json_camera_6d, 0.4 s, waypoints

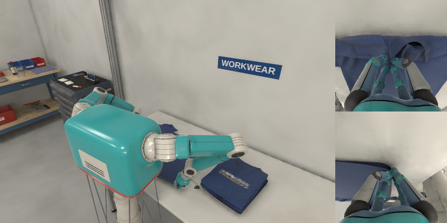R 67 448 1233, -28 71 65, -95 -10 -29, 0, tips 0 -2 121, 8 0 128, 0 11 127, -6 0 127. L -216 195 1600, 3 87 49, -23 -47 85, 1, tips 0 8 124, 10 0 124, 0 -6 126, -4 0 127. Base. Camera 1014, -4 -88 -48
{"right": {"position": [0.067, 0.448, 1.233], "rotation": [0.141, 0.695, -0.705, -0.951, -0.103, -0.292], "gripper": 0.000, "thumb": [0.000, -0.002, 0.121], "index": [0.008, 0.000, 0.128], "middle": [0.000, 0.011, 0.127], "ring": [-0.006, 0.000, 0.127]}, "left": {"position": [-0.216, 0.195, 1.600], "rotation": [-0.972, 0.140, -0.189, -0.233, -0.467, 0.853], "gripper": 0.001, "thumb": [0.000, 0.008, 0.124], "index": [0.010, 0.000, 0.124], "middle": [0.000, -0.006, 0.126], "ring": [-0.004, 0.000, 0.127]}, "base": [0.000, 0.000, 0.000]}

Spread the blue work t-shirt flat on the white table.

{"right": {"position": [0.067, 0.448, 1.232], "rotation": [0.141, 0.695, -0.705, -0.951, -0.104, -0.292], "gripper": 0.000, "thumb": [0.000, 0.018, 0.106], "index": [-0.035, 0.000, 0.094], "middle": [0.000, -0.028, 0.093], "ring": [0.034, 0.000, 0.094]}, "left": {"position": [-0.230, 0.185, 1.602], "rotation": [-0.972, 0.140, -0.189, -0.233, -0.467, 0.853], "gripper": 0.000, "thumb": [0.000, -0.018, 0.106], "index": [-0.025, 0.000, 0.096], "middle": [0.000, 0.031, 0.093], "ring": [0.036, 0.000, 0.093]}, "base": [0.000, 0.000, 0.000]}
